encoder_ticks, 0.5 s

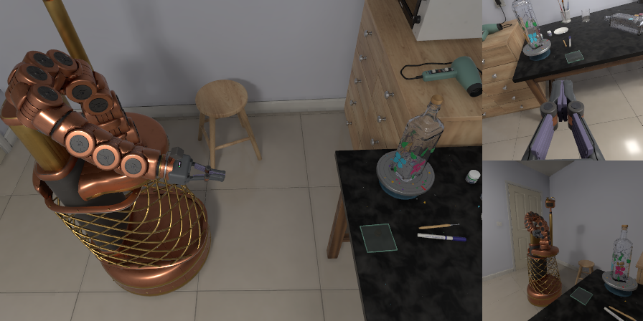R joints 65 2 21 35 75 10 46, 457 -303 271, 96 -4 -27, -9 -98 -16, 0. Torso joints 451. Camera 581 -910 1087, -6 63 -78, 100 2 -7
2793,2066,2291,2448,2896,2159,2571,0,451

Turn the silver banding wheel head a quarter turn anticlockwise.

2546,2080,2242,2439,3360,2147,2252,0,452
